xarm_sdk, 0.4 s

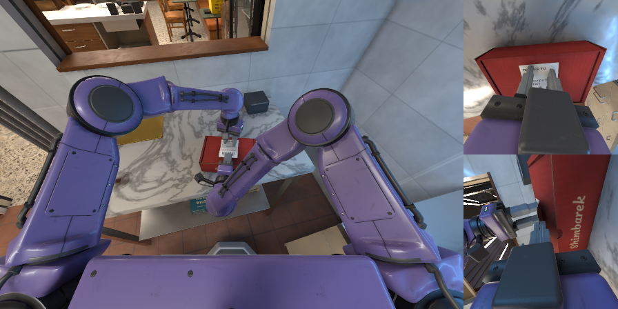R 468 14 97, 96 -8 -26, -26 2 -97, 0. L 558 7 88, 0 0 -100, -34 -94 0, 30. Base. Head 0 55. Camera 121 0 613, 57 0 -82, 0 -100 0
right.set_servo_cartesian([468.3, 14.4, 97.3, -104.9, -0.2, -94.6])
right.set_gripper_position(4)
left.set_servo_cartesian([557.6, 6.7, 87.9, 179.9, -0.1, -19.9])
left.set_gripper_position(276)
base.move(0.0, 0.0, 0.0)
head.move(0.0, 55.1)

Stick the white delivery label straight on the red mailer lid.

right.set_servo_cartesian([468.2, 14.5, 97.2, -105.0, -0.1, -94.6])
right.set_gripper_position(76)
left.set_servo_cartesian([557.5, 6.8, 83.4, 179.8, -0.1, -19.8])
left.set_gripper_position(274)
